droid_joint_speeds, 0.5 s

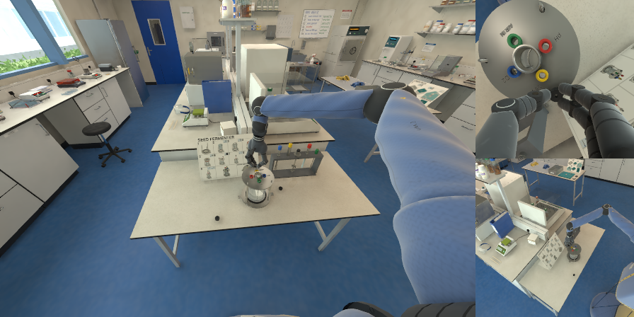R joints 96 34 -107 91 -76 4 98, 831 -206 1002, 1 0 -100, 66 75 1, 12, tips 0 -18 176, 15 16 177, -15 16 178. Torso joints 821. Base. Camera 144 -17 1645, 76 -9 -65, -12 -99 0

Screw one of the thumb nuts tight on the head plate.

[-0.12, 0.01, 0.19, -0.02, -0.13, -0.09, 1.77, 1.00, 0.000, 0.000, 0.000, 0.000, 0.002, 0.002, 0.000, 0.000, 0.000, 0.002, 0.000, 0.000, 0.000]
